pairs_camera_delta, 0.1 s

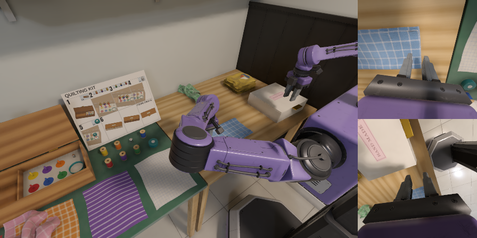R 560 -114 894, 2 74 67, 36 62 -70, 30. L 129 91 859, 6 72 69, -94 27 -20, 28. Base. Camera 717, -2 -74 -67

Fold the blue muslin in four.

R: position x=+1 y=-1 z=+0 rotation rx=-0.1 ry=+0.0 rz=+0.1 | L: position x=+1 y=-3 z=-5 rotation rx=+0.3 ry=+5.4 rz=+5.9 | base forward=+0 left=+0 turn_left=+0.0
